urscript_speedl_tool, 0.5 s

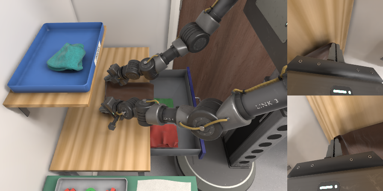R -217 750 703, -75 59 29, 55 81 -22, 2. L -214 747 501, -72 59 37, -52 -81 26, 2. Base. Camera 1557, -2 79 61, 100 2 0

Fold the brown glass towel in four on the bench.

speedl(in_tool([0.009, -0.024, -0.050, 0.03, 0.00, -0.01]), a=5) # right
rq_move(245) # right
speedl(in_tool([-0.010, 0.025, -0.046, -0.03, 0.00, 0.01]), a=5) # left
rq_move(255) # left
set_base([0.000, 0.000, 0.000])
